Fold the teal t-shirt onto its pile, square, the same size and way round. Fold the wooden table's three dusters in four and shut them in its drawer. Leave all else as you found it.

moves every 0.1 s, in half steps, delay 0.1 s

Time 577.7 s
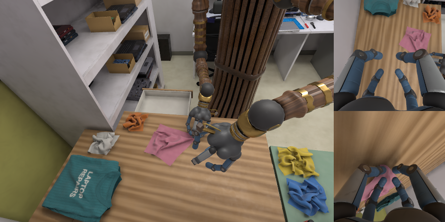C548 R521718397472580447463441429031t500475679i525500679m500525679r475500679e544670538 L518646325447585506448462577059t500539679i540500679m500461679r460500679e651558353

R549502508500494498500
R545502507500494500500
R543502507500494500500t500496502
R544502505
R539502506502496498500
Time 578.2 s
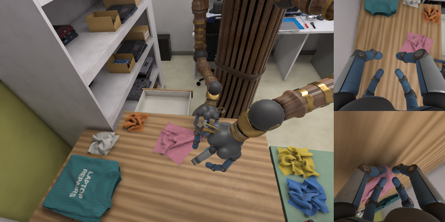C548 R534718398475581446467441427031t500475679i525500679m500525679r475500679e544670540 L518646325447585506448462577059t500539679i540500679m500461679r460500679e651558353

R536502506
R532502505500496500500
R522502503
hold
hold
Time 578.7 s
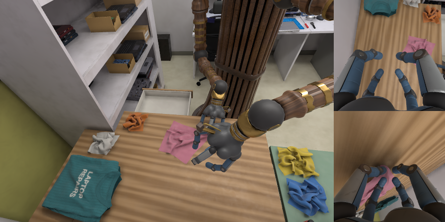C548 R543718399477581446469441425030t500476679i525500679m500525679r475500679e545670540 L518646325447585506448462577059t500539679i540500679m500461679r460500679e651558353

hold
R499474506t500493503i502500500m500502500r498500500
R498450510t500486502i508500500m500507500r492500500
R496444512504496501500t500491500i510500500m500510500r490500500
R490452515508492501500t500497498m500508500
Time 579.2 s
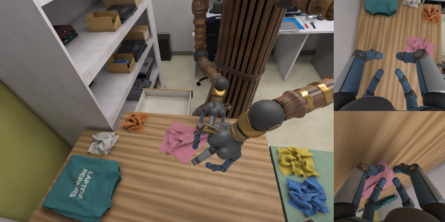C548 R543712400477581446469442425044t500465681i529500679m500529679r471500679e545670540 L518646325447585506448462577059t500539679i540500679m500461679r460500679e651558353

R473460518514486500500
R453466525520482501500
R434468534524480502500
R421472540524478502500
R412478541526478504500
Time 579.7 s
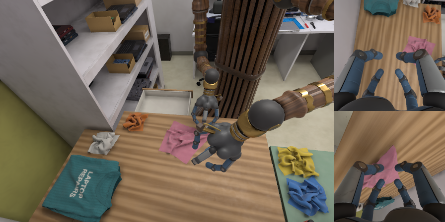C548 R531702407484589458483455412051t500465679i535500679m500535679r465500679e544670537 L518646325447585506448462577059t500539679i540500679m500461679r460500679e651558353

R411484536526478504500
R418490529524476500500
R429496525524474500500
R436500520522474500500
R441502517521476497500
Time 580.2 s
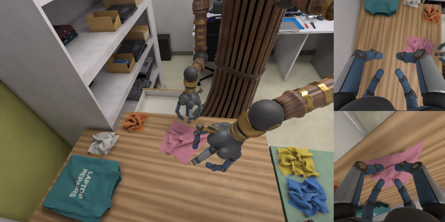C548 R509700416491597476506476403051t500465679i535500679m500535679r465500679e543668528 L518646325447585506448462577059t500539679i540500679m500461679r460500679e651558353

R445504515521476495500e500484439
R449508514519476497500
R458510511518478499500
R460512510516482499500
R466512507514484498500
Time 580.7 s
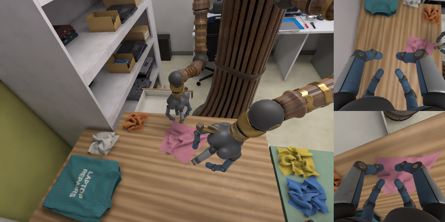C548 R496702420499600493528493404051t500465679i535500679m500535679r465500679e541665515 L518646325447585506448462577059t500539679i540500679m500461679r460500679e651558353

R473512506512484498500
R485508504
hold
R502498502500500502500
hold
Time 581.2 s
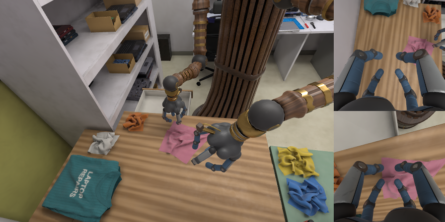C548 R491705420501600500536500407051t500465679i535500679m500535679r465500679e539662509 L518646325447585506448462577059t500539679i540500679m500461679r460500679e651558353

R500500502
L500500502
Re501486496 Le492502499
Re502476500 Le492496499
R501500504e500470502 Le492492499
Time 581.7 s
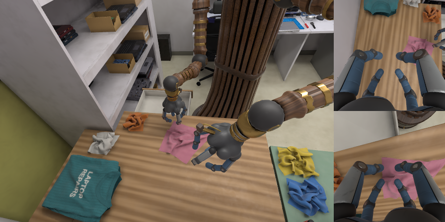C548 R491705420500600500536500407051t500465679i535500679m500535679r465500679e539662509 L518646325447585506448462577059t500539679i540500679m500461679r460500679e651558353

Re499468504 Le490494498
Re500464502 Le490492498
Re498464502 Le490490498
Re498464502 Le490490498
Re498466500 Le490492498
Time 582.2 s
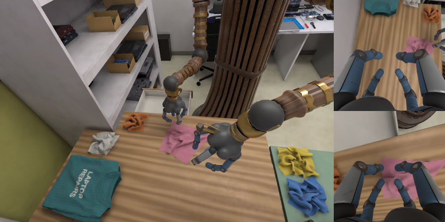C548 R491705420500600500536500407051t500465679i535500679m500535679r465500679e539653511 L518646325447585506448462577059t500539679i540500679m500461679r460500679e650554353

Re498472498 L501498504e492494499
R499498504e498478498 L501496504e492496499
Re499484496 Le494498499
R500496502
hold
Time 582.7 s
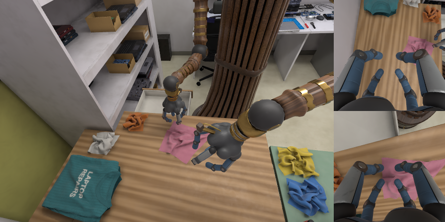C548 R491705421500600500536500407051t500465679i535500679m500535679r465500679e539646512 L518646325447585506448462577059t500539679i540500679m500461679r460500679e649551353

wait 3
L499496504
L495496507504498503500
L486496514507494507500
L479496519509490509500e500516502
L474492522512488514500e500516502
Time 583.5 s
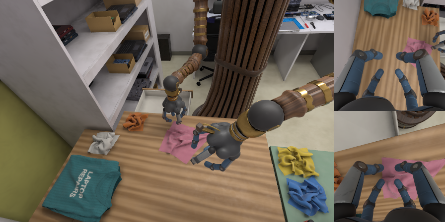C548 R491705420500600500536500407051t500465679i535500679m500535679r465500679e539646512 L517646326445583507447459574059t500539679i540500679m500461679r460500679e649553353

L470490525516486517500e498522502
L465488529519484519500e499532504
L458484532523480522500e503538507
L454480531526476525500e505542509
L453478529530474527500e503544509
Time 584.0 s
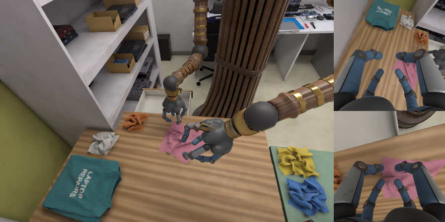C548 R491704420500600500536500407051t500465679i535500679m500535679r465500679e539646512 L507643333431572511445439557059t500539679i540500679m500461679r460500679e650557354

L453474527534470530500e504550511
L454470521538468530500e504554513
L455466515542466531500e504556515
L460466510546462532500
L465466501548458532500
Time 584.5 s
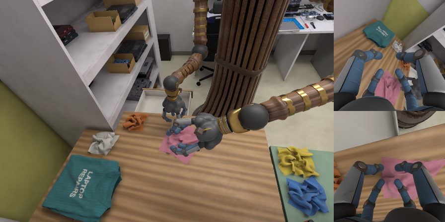C548 R491705420500600500536500407051t500465679i535500679m500535679r465500679e539646512 L493635338412547508454412515059t500539679i540500679m500461679r460500679e651568356

L473468492551456533500
L480474485554456531500
L489482478556454531500
L499492471560450530500e501572531
L509504467562450528500e501572535
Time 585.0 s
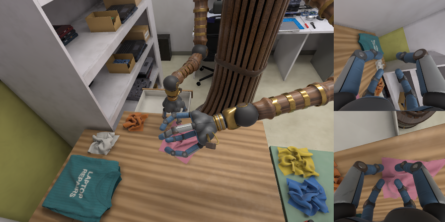C548 R491704420500600500536500407051t500465679i535500679m500535679r465500679e539646512 L486627334403522486487412455059t500540679i540500679m500461679r460500679e652582362

L518518466563448526500e499568534
L525530470563448526500e495564534
L534546477563448522500
L541560484564446520500
L546572493564446516500e490560539
